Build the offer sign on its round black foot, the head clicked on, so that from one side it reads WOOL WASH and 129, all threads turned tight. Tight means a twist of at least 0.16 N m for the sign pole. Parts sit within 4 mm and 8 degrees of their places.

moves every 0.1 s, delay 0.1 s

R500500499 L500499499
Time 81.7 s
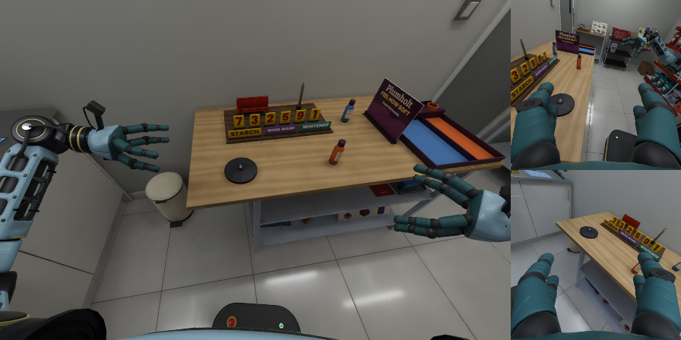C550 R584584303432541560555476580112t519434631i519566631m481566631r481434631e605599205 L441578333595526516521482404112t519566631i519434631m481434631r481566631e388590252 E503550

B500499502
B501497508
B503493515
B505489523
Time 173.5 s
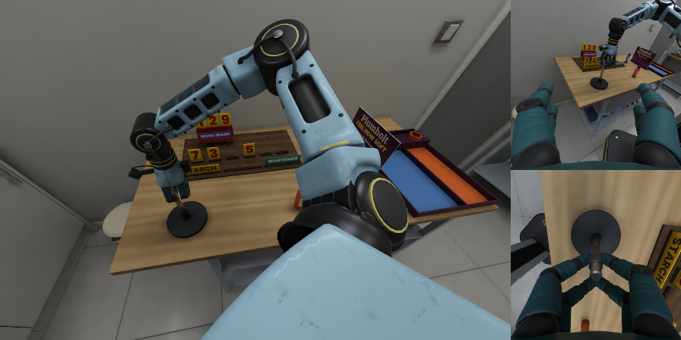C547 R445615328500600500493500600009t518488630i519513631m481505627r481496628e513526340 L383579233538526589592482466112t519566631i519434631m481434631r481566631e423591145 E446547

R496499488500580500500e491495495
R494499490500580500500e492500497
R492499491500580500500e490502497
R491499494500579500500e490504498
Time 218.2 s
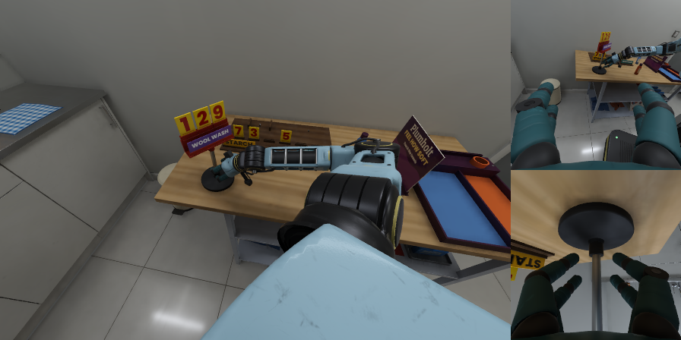C547 R469630370438566542444499417045t518470631i519531631m481530631r481470631e576579328 L383579233538526589592482466112t519566631i519434631m481434631r481566631e423591145 E446547

R562473492e543512435
R568475504e536514431
R571478511e527515433
R566481513e517518439
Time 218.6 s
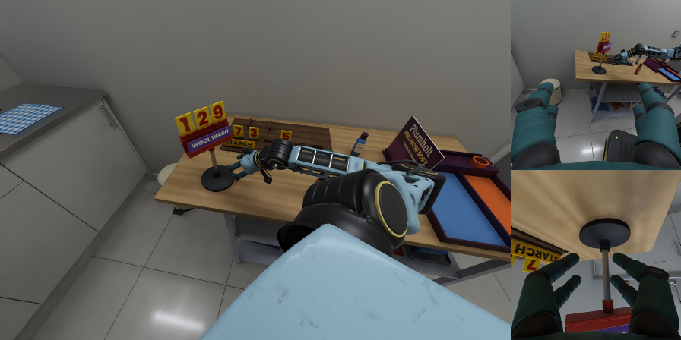C547 R488622369438566542444499417045t518470631i519531631m481530631r481469631e589583308 L383579233538526589592482466112t519566631i519434631m481434631r481566631e422591145 E446547

R558484512e506521449
R543488508e500519463
R526493504e498514478
hold
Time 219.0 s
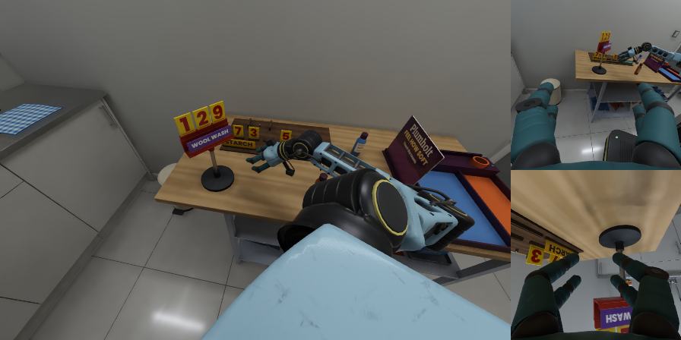C547 R503618373438566542444500417045t518470631i519531631m481530631r481469631e590588295 L383579233538526589592482466112t519566631i519434631m481434631r481566631e422591145 E446547

R505499501
hold
hold
hold
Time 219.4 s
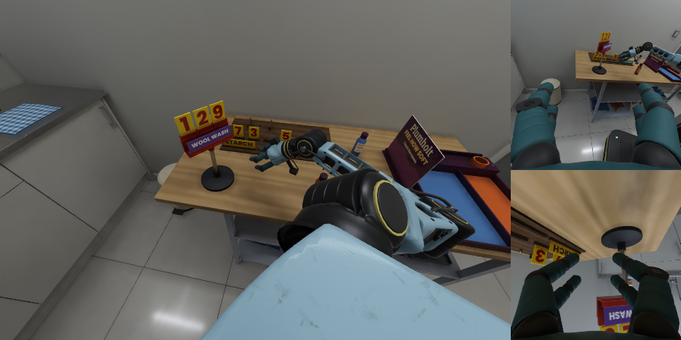C547 R504618373438566542444500417045t518470631i519531631m481530631r481469631e590589294 L383579233538526589592482466112t519566631i519434631m481434631r481566631e422591145 E446547

hold
hold
hold
hold
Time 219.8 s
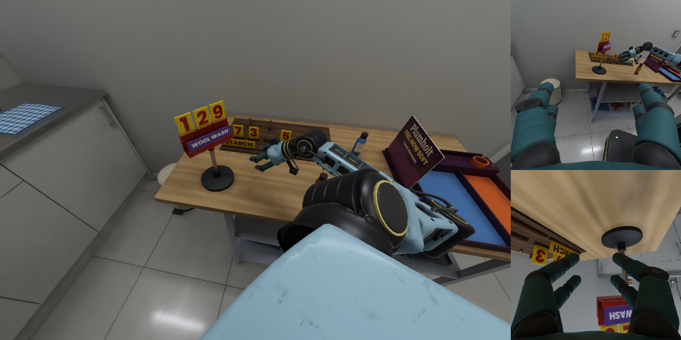C547 R504618373438566542444500417045t518470631i519531631m481530631r481469631e590589294 L383579233538526589592482466112t519566631i519434631m481434631r481566631e422591145 E446547

hold
hold
hold
hold
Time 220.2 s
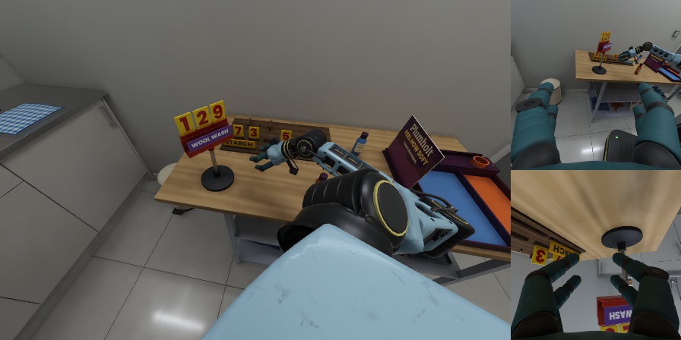C547 R504618373438566542444500417045t518470631i519531631m481530631r481469631e590589294 L383579233538526589592482466112t519566631i519434631m481434631r481566631e422591145 E446547

done
